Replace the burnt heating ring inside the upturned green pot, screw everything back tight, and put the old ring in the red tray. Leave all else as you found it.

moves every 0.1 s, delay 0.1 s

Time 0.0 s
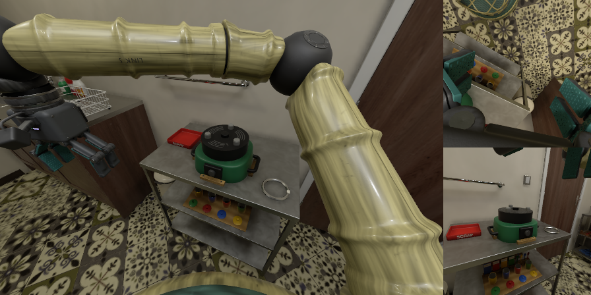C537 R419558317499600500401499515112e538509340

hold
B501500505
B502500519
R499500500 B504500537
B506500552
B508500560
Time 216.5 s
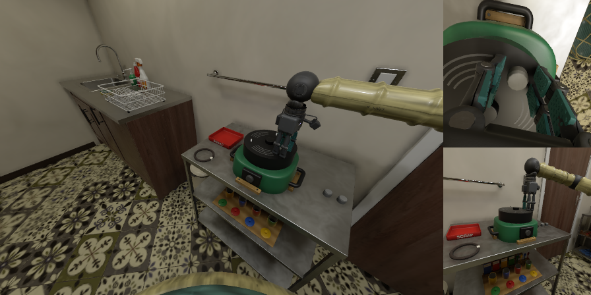C537 R559585370500600500429500430030e656535299

R500500500500500500470
hold
hold
R500500500500505500500
R500500500500524500500
R500500500500543500500
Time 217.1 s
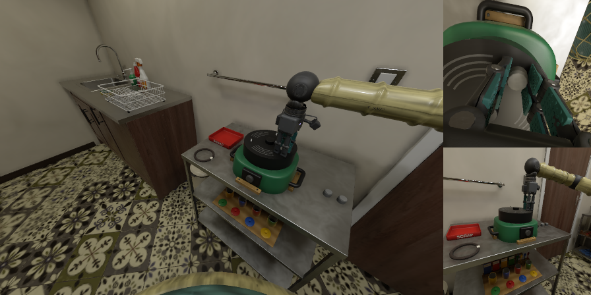C537 R559585370500600500427500432027e656534299

R500500500500552500500
R499500500500553500500e498491497
R499500500500553500500
R500500500500553500500
R500500500500553500500
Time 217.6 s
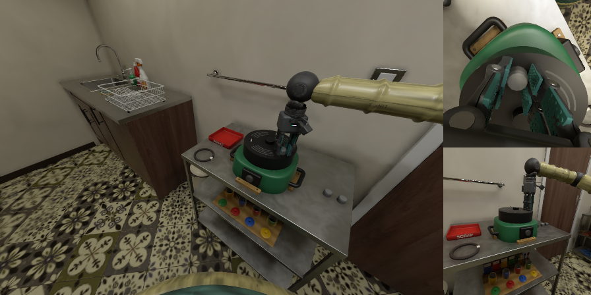C537 R559585370500600500403500526027e654527296

R499500500500553500500
R499500500500554500500
R499501500500553499500e496488497
R499501500500552499500
R499501500500553500500
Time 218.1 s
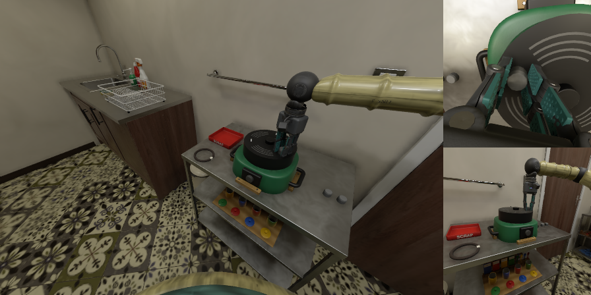C537 R559585370500600500460500592027e653521294

R499501500500553500500
R499501500500553500500
R499501500500553500500
R499501500500553500500
R499501500500552500500e492485495
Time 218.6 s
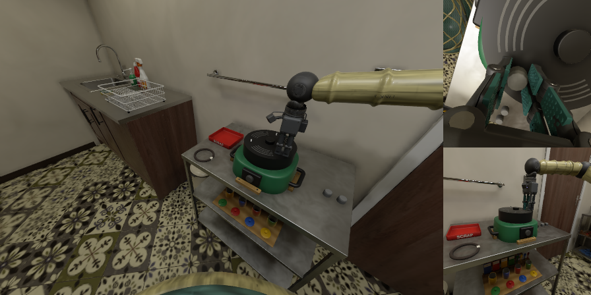C537 R559585370500600500556500583027e649512292

R499501500500552500500
R499501500500553500500
R499501500500553500500
R500501500500554500500
R500501500500554500500e487480494
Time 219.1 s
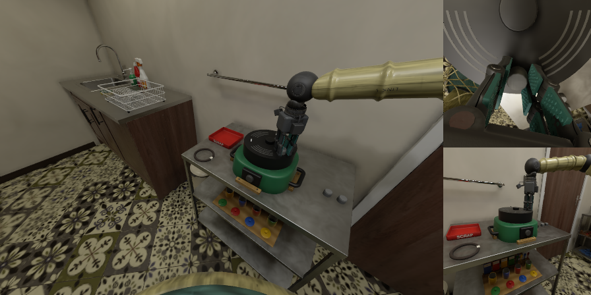C537 R559585370500600500600500498026e644502288

R500501500500555500500
R500501500500555500500
R499501500500556500500
R499501500500556500500
R500501500500556500500
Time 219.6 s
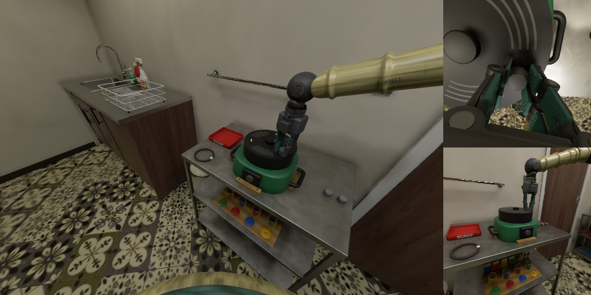C537 R559585370500600500550500414026e635490284

R500501500499555500500e473474493
R500501500499556499500
R499501500499555499500
R499501500499550499517e467476494
R500501500499530499500
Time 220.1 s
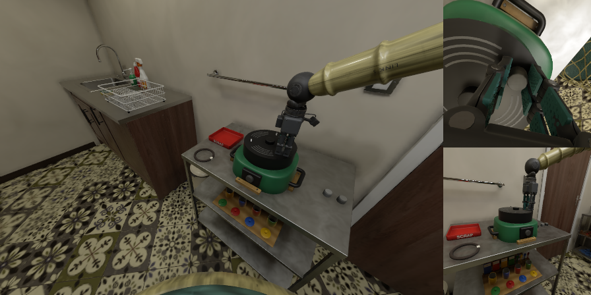C537 R559585370500600500450500414026e619475280

hold
R500499500500501500500
hold
R499500500
hold
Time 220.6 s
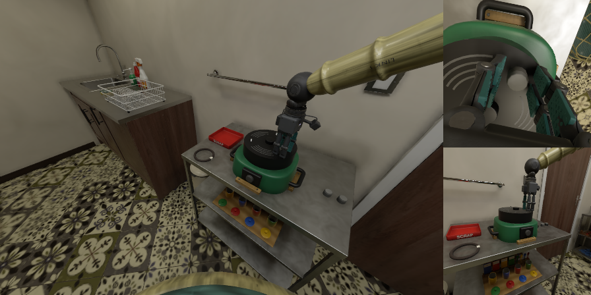C537 R559585370500600500429500430044e614471279

hold
hold
R499500500500476500500
R500500500500451500500
R501501500500442500500
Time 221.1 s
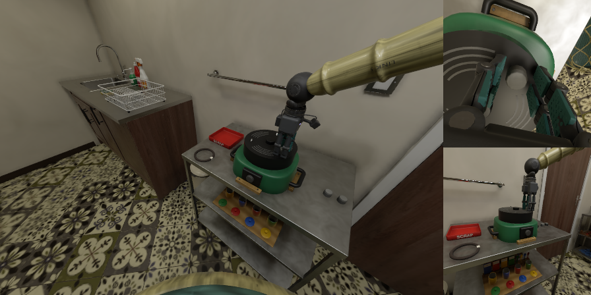C537 R559585370500600500448500415044e617473280

R500500500500441500500
R498499500500442500500
R499500500500443500500
R501501500500444500500
R500500500500444501500
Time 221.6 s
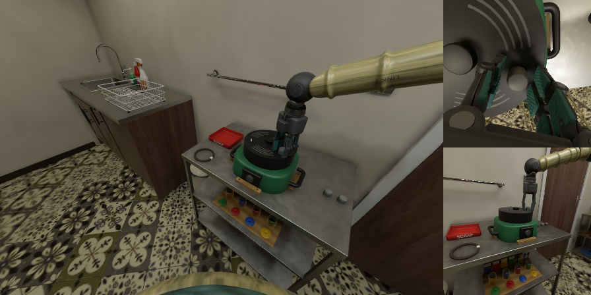C537 R559585370501600500551500414044e634489284

R499499500500445501500
R500500500500446500500
R500501500500447500500
R499500500500447500500
R499500500500446500500e512522508
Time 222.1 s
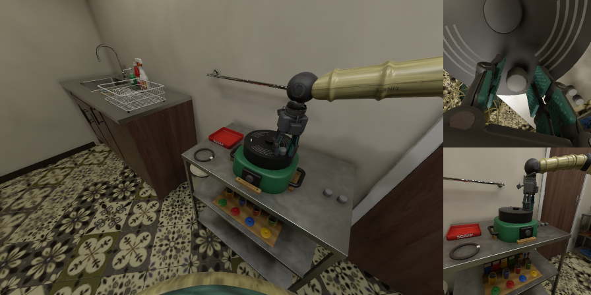C537 R559585370500600500600500499044e644502288

R499500500500446500500
R500500500500447500500
R500500500500447500500
R499500500499447500500
R499500500499446500500
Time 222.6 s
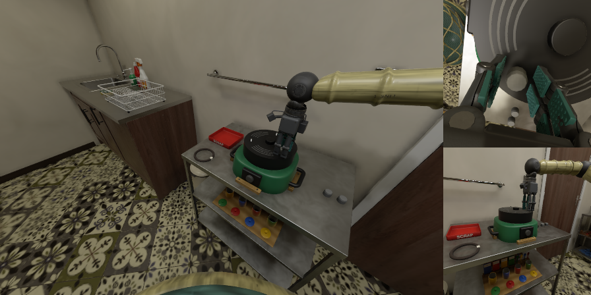C537 R559585370500600500554500584044e649512291

R499500500500447500500e507518506
R500500500500446500500
R500500500500447500500
R499500500500447500500
R499500500500448500500
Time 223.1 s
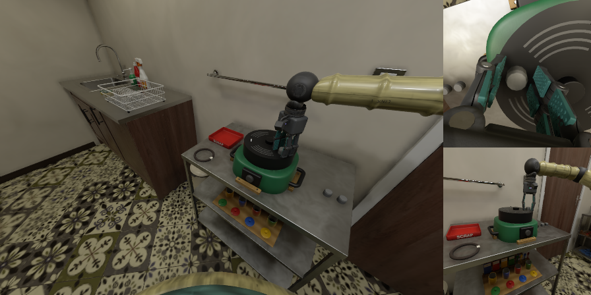C537 R559585370500600500458500591044e652521294

R500500500500447500500
R500500500500448500500e504515505
R499500500499449500500
R499500500499448500500
R499500500500450500500
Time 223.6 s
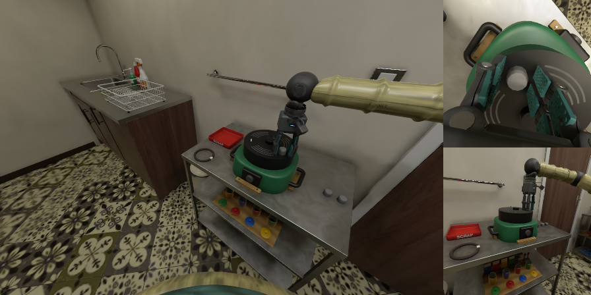C537 R558585370500600500400500505044e655530297

R500500499500467500500
R500499500500486500500
hold
hold
R499500499500501500460
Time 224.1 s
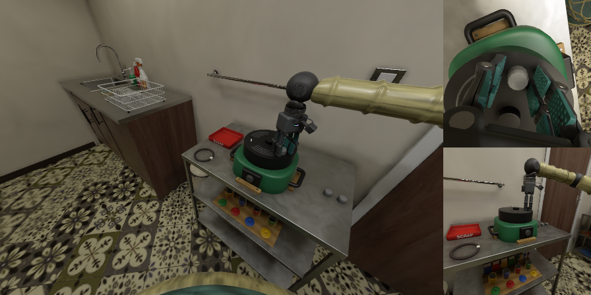C537 R559585371500600500403500474044e655531298

R500500500500501500460
R500500500500500500460
R500500500500500500472
R500500500500501500500
R500500500500517500500
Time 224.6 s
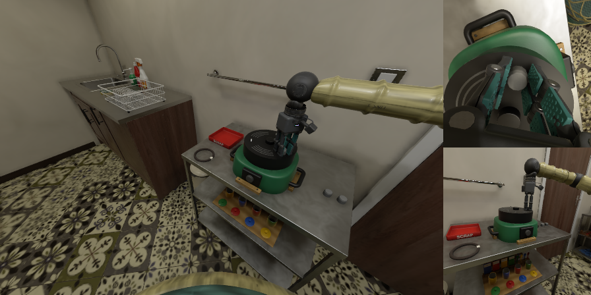C537 R559585370500600500403500475027e655531298

R500500500500538500500e499494498
R499500500500549500500
R499500500500552500500
R499500500500552499500
R499500500500553499500
